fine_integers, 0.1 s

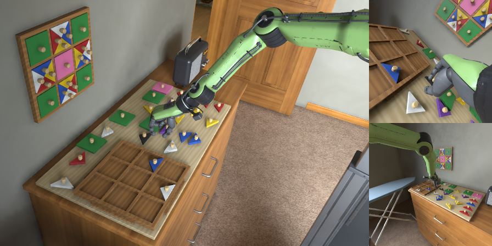R 223 -703 75, 4 -10 -99, 58 -81 10, 12, tips 15 27 124, 16 66 125, 6 44 74, -10 40 66. Base. Camera 900 -165 802, -66 -43 -61, -61 78 11
22339,-70292,7468,28922,9231,81,1241,1487,2737,12439,1551,6554,12541,642,4403,7398,-1019,4011,6571,0,0,0

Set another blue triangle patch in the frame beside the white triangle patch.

20708,-70851,7431,28649,11705,-119,1255,1498,2777,12448,1535,6513,12528,638,4402,7406,-1018,4011,6581,6,0,-4
